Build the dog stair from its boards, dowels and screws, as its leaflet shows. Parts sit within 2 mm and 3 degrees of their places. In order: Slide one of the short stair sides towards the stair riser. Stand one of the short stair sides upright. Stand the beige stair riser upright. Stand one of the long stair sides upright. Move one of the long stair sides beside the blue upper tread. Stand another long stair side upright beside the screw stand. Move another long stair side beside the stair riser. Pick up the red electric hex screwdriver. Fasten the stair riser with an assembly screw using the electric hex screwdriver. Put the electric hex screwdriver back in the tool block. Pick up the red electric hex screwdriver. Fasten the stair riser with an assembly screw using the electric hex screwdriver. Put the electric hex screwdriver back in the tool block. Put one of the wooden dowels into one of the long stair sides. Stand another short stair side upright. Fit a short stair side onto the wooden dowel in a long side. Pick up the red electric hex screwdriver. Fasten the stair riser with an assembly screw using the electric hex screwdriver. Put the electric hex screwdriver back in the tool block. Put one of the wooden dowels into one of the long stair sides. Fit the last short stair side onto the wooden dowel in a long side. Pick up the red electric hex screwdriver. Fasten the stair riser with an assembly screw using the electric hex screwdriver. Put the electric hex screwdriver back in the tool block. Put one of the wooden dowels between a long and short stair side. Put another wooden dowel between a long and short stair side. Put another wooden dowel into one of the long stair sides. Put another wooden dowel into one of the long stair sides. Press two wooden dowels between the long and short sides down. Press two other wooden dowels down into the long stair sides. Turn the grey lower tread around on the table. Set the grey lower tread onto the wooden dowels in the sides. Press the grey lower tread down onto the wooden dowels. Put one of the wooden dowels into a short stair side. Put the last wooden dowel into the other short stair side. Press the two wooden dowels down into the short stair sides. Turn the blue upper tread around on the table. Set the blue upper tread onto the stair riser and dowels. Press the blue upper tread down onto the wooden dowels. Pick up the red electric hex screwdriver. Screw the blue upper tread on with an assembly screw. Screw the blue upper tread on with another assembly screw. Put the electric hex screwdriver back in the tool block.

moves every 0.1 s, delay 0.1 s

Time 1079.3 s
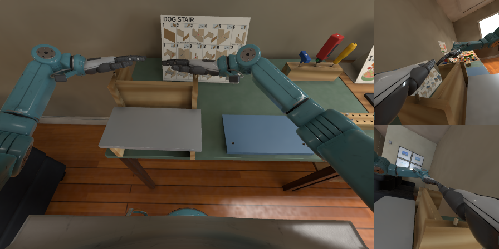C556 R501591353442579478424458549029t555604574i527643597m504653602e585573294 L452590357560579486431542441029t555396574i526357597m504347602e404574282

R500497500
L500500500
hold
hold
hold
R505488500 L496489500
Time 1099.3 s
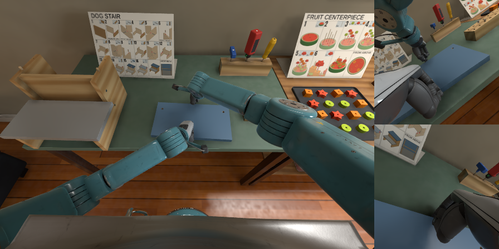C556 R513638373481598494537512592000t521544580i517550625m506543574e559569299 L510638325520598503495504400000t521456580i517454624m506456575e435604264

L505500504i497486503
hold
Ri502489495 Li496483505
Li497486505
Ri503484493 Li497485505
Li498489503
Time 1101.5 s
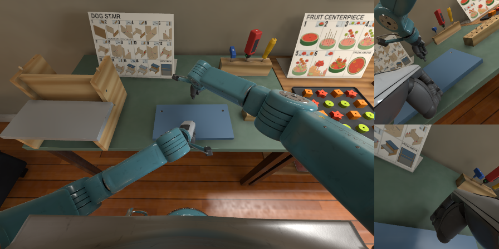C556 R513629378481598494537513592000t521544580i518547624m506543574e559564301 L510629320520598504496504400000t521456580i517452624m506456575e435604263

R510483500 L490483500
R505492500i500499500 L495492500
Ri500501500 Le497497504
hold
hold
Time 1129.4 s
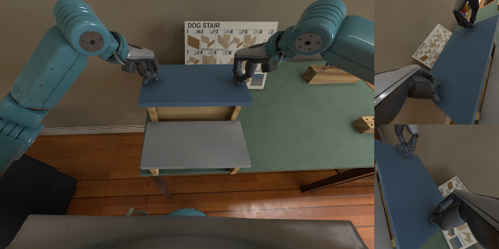C556 R546580347498600502450497587000t513546621i521545623m504548624e619544285 L475580344501600500454501411000t520426608i521425625m505464617e409569291

R500477501t505523486i499485492m500493496 L500477501i500503500
R499472500t503516491i499489495m498495498 L500472500t495529514i500503500
R500476500t502509495i501493498m498498500 L500476500i500502500
R500487500t503501498i505498500m501501501 L500487500i500503500
Rt502495500i506502501m500503502 Li500503500
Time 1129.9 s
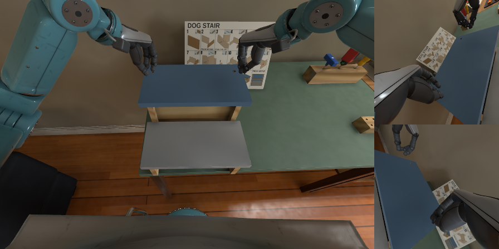C556 R546569347498600502450498587000t512545621i520549625m502549625e618540286 L475568344500600500454500411001t516456624i521430625m504451625e411563294

Li500503500
Rm500502501 Li500503500
Rt502511495i499494497m501496497 Li500504500
Rt505529485i498482490m502489493 Li500504500
Rt506537477i497477485m502486491 Lt498500500i500504500
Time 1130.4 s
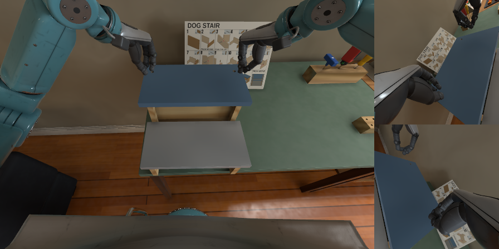C556 R546569347498600502450498587000t512543620i523546624m502550625e618540286 L475568344500600500454500411000t516458624i521435625m504450625e411562295

Rt506527485i499483490m502490495 L501501500i500504500
Rt505519490i503490495m502491496 Li500504500
Rt504511494i503496499m501493497 Li500504500
Rt504504497i506500501m502496498 L500501501i500504500
Rt502496500i506505502m502498499 Li500504500
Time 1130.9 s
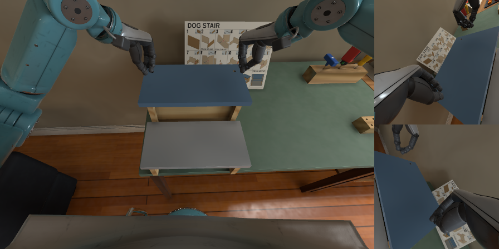C556 R546569347498600502450498587000t512547619i523544623m502551626e618540286 L475568344500600500454500411000t515458624i521442625m504450625e411562295

R500500500t500491502i502508503m501500500 L499500500500499500500t499505500i500503500m500495500
R505495499500504500500t499489503i501510503m500504501 L494496499500494500500t499510500i500496500m500490500
R511488497500508500500t500481503i502520505m499514502 L487490499500488500500t500515500i500490500m500485500
R516483495500511500500t500478502i501524503m500521501 L483487499501484500500t500517500i500485500m500483500e492488500
R517481495499513500500t501482502i499522501m501518500 L482486498500483500500t501515500i500486500m500485500e488482500
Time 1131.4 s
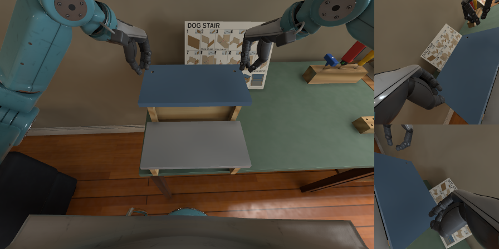C556 R550565345498600502459498591020t511528622i525563629m502564627e620538284 L471565344501600500467501406022t514471624i521435625m504435625e410560295

R518480495499514499500t502490501i499517499m501512499 L481486498500483501500e486478500
R518480495499514499500t502496501i498510498m501505499 L479484498500483500500e486477499
R518480494499514499500i498502498 L474480498500484500500e483473496
R518480494499513500500t501500501 L469477497500486500500e479469492
R517481495500513500500i499497499 L469476497500491500500e475468487
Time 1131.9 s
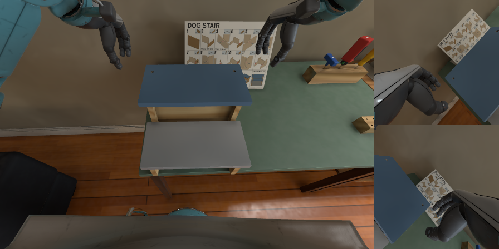C556 R558555343499600501481499598044t513517623i523577627m503575626e621533282 L460557343500600501494501400040t515481624i521426625m504426625e403550294

R517482495500513499500 L471478498e477470485
R515484496499511499500t501501500i499499499 L476481499e483478487
R512487496499509500500i499499499m501499500 L481485498e488488490
R507492498499506500500t501501500 L488491499
R503497499
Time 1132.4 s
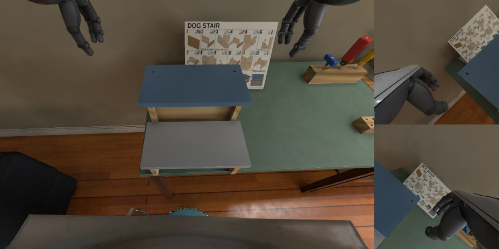C556 R566546341500600500501500600041t514518624i521574625m504574626e623528280 L447547342500600501499501400040t515481624i521426625m504425625e392538287

hold
hold
hold
B500499500
B502493501
B506484502
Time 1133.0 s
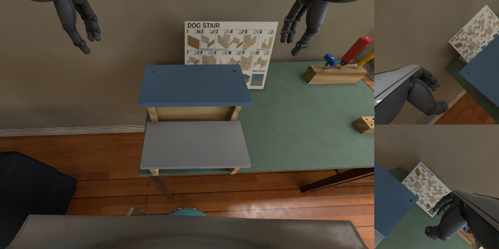C556 R566546340500600500501500600040t515519624i521574625m504574626e623528280 L446547342500600501499501400040t515481624i521426625m504425625e392538287

B510474502
B513466503
B515458504
B517451504
B519446505
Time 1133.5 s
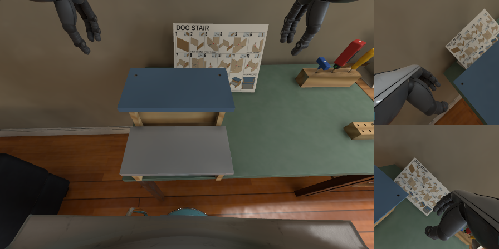C556 R566546340500600500501500600040t515519624i521574625m504574626e623528280 L447547342500600501499501400040t515481624i521426625m504425625e393538287

B521442506
B523438506
B523436505
B523436506
B523438506
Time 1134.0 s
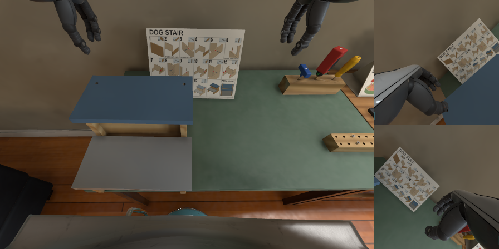C556 R566547340500600500501500600040t515519624i521574625m504574626e619528279 L446547342500600501499501400040t515481624i521426625m504425625e389538286

B522441506
B520445505
B518450504
B516456504
B513463504
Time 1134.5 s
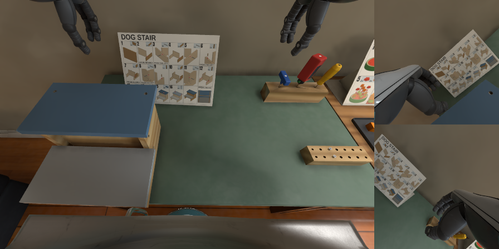C556 R566547340500600500501500600040t515519624i521574625m504574626e620528279 L446547342500600501499501400040t515481624i521426625m504425625e389538286

B510471503
B507480501
B504490501
hold
hold
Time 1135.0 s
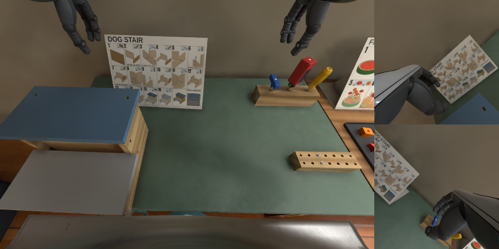C556 R566547340500600500501500600040t515519624i521574625m504574626e622528280 L446547342500600501499501400040t515481624i521426625m504425625e392538287

hold
hold
hold
hold
hold
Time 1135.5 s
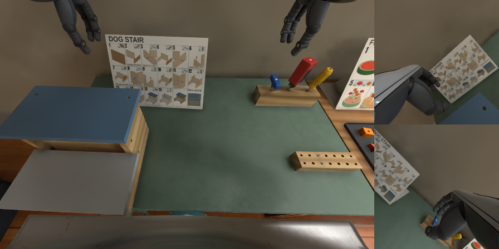C556 R566546340500600500501500600040t515519624i521574625m504574626e623528280 L446547342500600501499501400040t515481624i521426625m504425625e392538287

R509504507502498493500t500494501i500506500m500506500
R519508514503497487500t500491501i500509500m500509500
R524510518504496483500
R524510519504496482500
R525510519504495481500
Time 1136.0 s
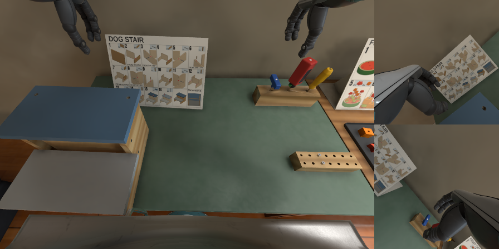C556 R576550347522598505495496600057t515511625i521583625m504583626e623529281 L446547342500600501499501400040t515481624i521426625m504425625e392538287

R525511519504495481500
R526511519505496482500
R525511518505496482500
R525511518505495481500
R525512518504495481500
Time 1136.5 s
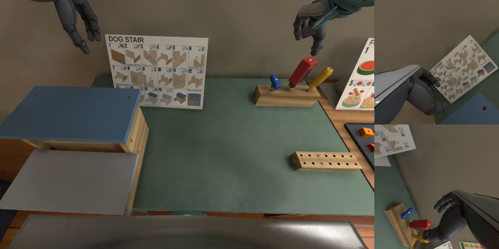C556 R589555357549586515486491599058t515510625i521583625m504583626e623531280 L446547342500600501499501400040t515481624i521426625m504425625e392538287

R526512519504496482500
R526512519505496482500e503504497
R526512519505495482500
R525511518504495482500
R525512518504495482500
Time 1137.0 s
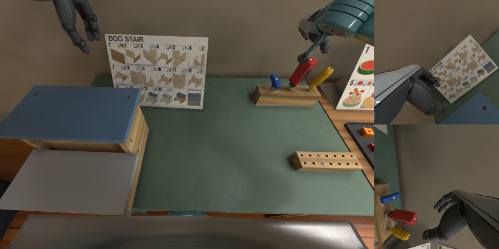C556 R603559367572564525475490596058t515510625i521583625m504583626e624533279 L446546341500600501499501400040t515481624i521426625m504425625e392537287

R526513518505495481500
R527513519505495481500
R527513519504495482500
R527512519504496482500
R527513518504496482500
